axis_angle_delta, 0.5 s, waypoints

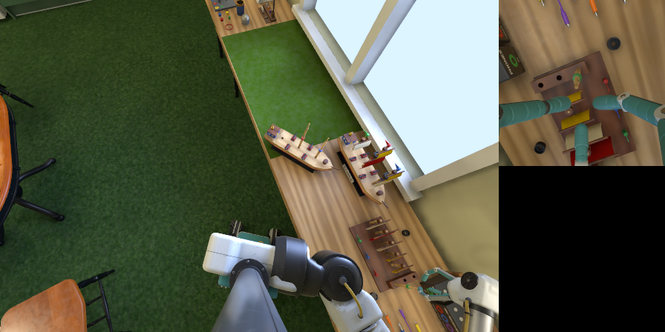R 51 -664 247, 0 1 -100, 37 93 1, 29, tips 0 -21 199, 18 10 200, -18 10 200. Base. Camera 25 0 1194, 36 8 -93, 21 -98 -1

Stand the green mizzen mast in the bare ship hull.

position: -1.5 -1.2 -1.7; rotation: -0.86 0.51 0.00 0.5; gripper: 2.9; thumb: 0.0 0.0 0.0; index: 0.0 0.0 0.0; middle: 0.0 0.0 0.0
